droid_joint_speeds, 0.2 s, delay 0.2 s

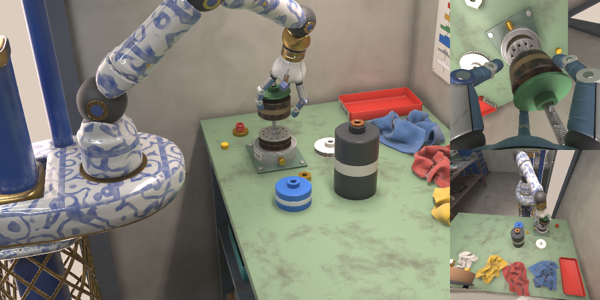R joints 14 41 38 92 -10 59 -102, 515 166 174, -15 23 -96, -56 78 28, 90, tips 0 -47 147, 51 26 147, -49 25 147. Torso joints 587. Base. Camera 115 -1351 926, 14 86 -49, 98 -19 -7

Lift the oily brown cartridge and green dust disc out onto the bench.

[0.04, -0.24, 0.10, -0.31, 0.13, 0.51, 0.02, 0.47, 0.000, 0.000, 0.000, 0.000, 0.000, 0.000, 0.000, 0.000, 0.000, 0.000, 0.000, 0.000, 0.00]
